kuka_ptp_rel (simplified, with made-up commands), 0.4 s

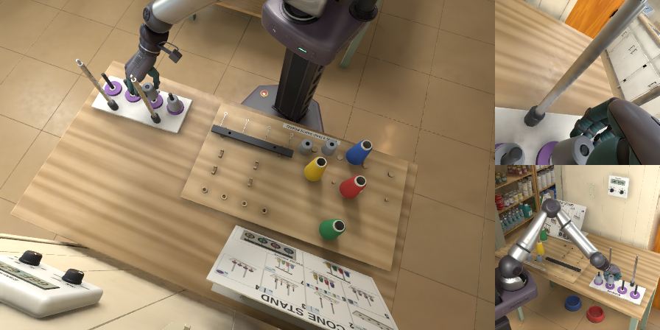R joints -7 53 -50 104 106 42 -98, 553 -216 86, 1 1 -100, 99 -15 1, 32, tips 14 23 124, 21 70 125, 4 71 125, -12 65 122, -28 68 110. Torso joints 755. Base. Camera 764 361 871, -27 -20 -94, -65 76 2

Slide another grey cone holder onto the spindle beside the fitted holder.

PTP_REL {A1 0.64, A2 2.77, A3 0.92, A4 -0.32, A5 3.81, A6 0.49, A7 -2.70}
GRIP(17.6)
